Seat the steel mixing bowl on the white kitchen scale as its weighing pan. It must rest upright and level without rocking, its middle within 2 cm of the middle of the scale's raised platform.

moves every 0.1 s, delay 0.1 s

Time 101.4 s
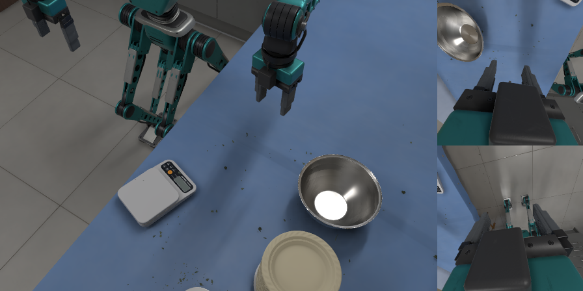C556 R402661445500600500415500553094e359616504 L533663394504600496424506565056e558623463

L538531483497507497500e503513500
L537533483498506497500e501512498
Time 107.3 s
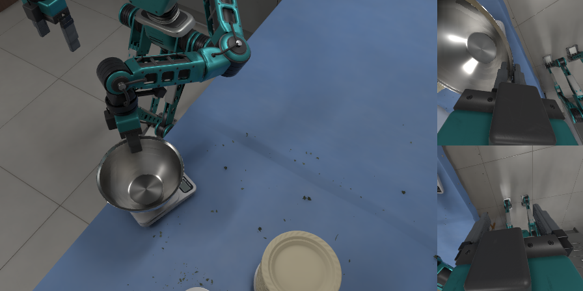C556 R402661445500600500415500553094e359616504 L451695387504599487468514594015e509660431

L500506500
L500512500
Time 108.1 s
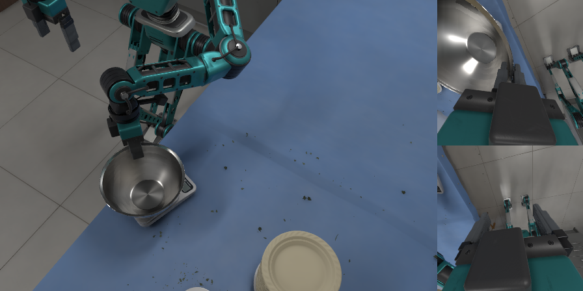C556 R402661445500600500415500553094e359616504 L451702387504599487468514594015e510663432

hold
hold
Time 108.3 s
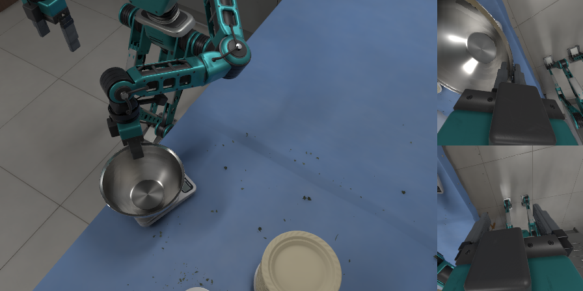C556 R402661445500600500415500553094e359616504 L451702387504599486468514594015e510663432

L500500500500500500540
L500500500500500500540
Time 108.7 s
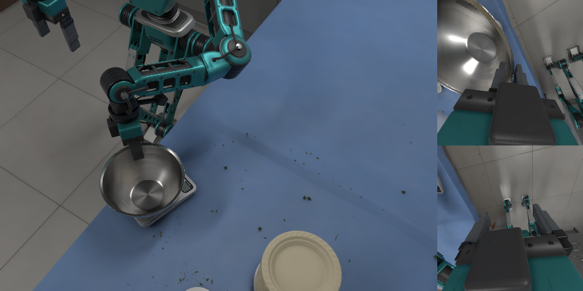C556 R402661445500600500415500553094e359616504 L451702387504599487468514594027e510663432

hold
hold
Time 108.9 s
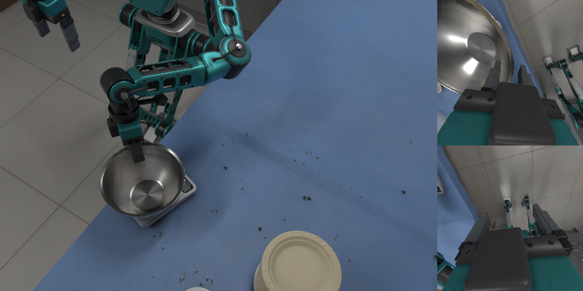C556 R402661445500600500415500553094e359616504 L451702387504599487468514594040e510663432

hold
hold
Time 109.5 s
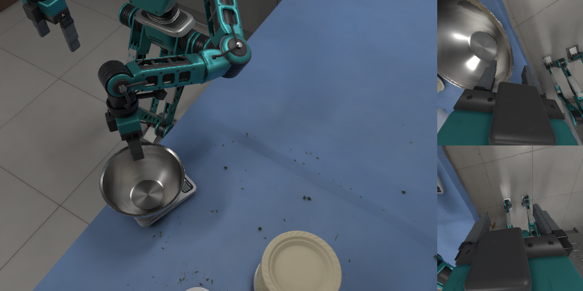C556 R402661445500600500415500553094e359616504 L451696388504599486468514594056e510661432

L494456520e503467494
L493465523e503471496
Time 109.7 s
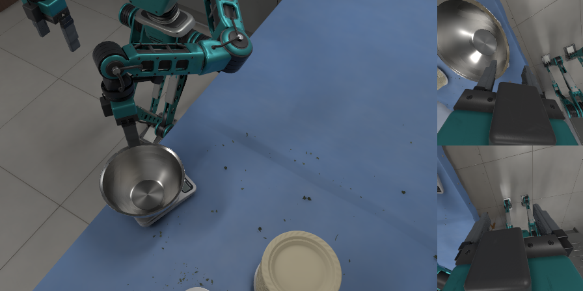C556 R402661445500600500415500553094e359616504 L449685392504599486468514594056e510655431

L494478520e502480498
L497490511e500490499
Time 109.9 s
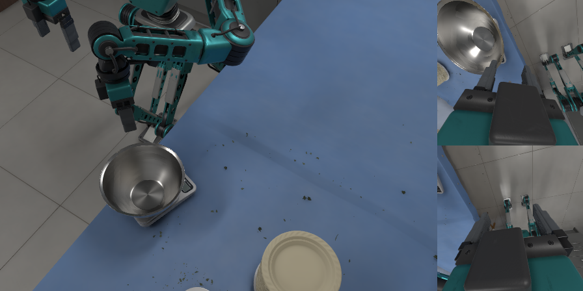C556 R402661445500600500415500553094e359617504 L448678397504599486469515594056e511649430

hold
hold
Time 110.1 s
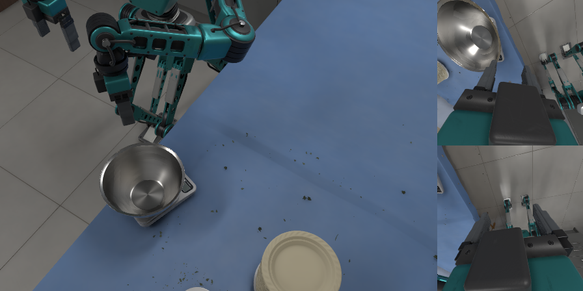C556 R402661445500600500415500552094e359616503 L447677398504599486468514594056e511646429

hold
hold
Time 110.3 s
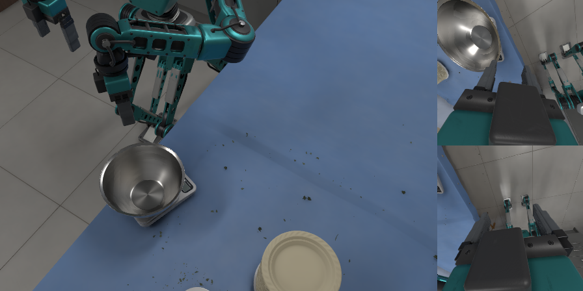C556 R402661445500600500415500552094e359616503 L447677398504599486468514594056e511646429

hold
hold
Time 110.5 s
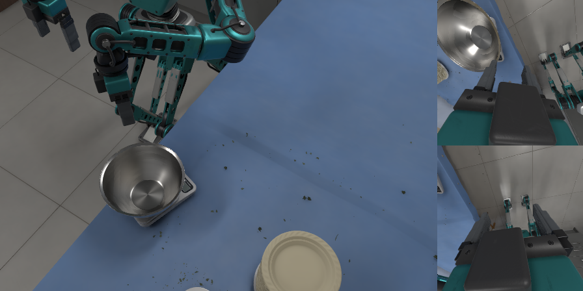C556 R402661445500600500415500553094e359616503 L447677398504599487468514594056e511646429

hold
hold
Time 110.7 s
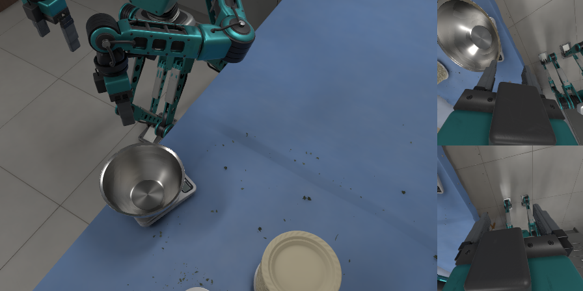C556 R402661445500600500415500553094e359616504 L447677398504599487468514594056e511646429

hold
hold
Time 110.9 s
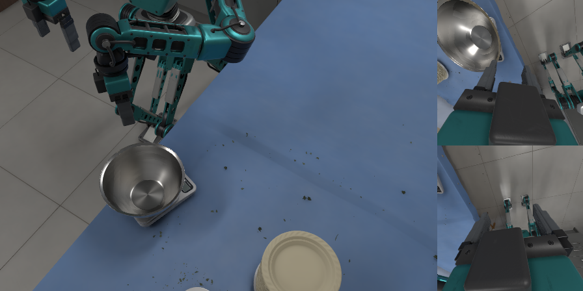C556 R402661445500600500415500553094e359616504 L447677398504599487468514594056e511646429

hold
hold
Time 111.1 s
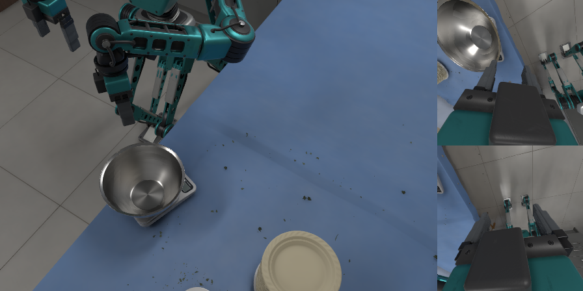C556 R402661445500600500415500553094e359616504 L447677398504599487468514594056e511646429

hold
hold
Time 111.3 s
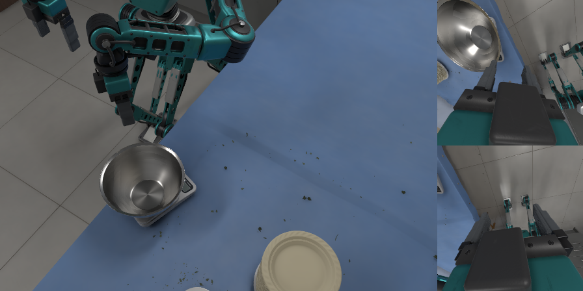C556 R402661445500600500415500553094e359616504 L447677398504599487468514594056e511646429

hold
hold
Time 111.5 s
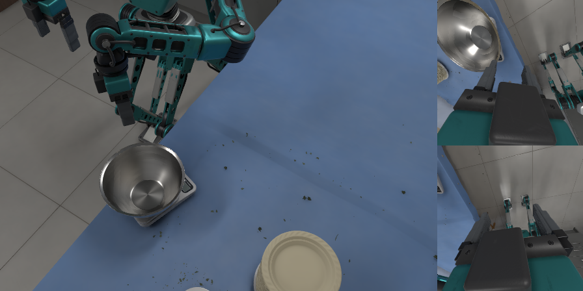C556 R402661445500600500415500553094e359616504 L447677398504599487468514594056e511646429

done
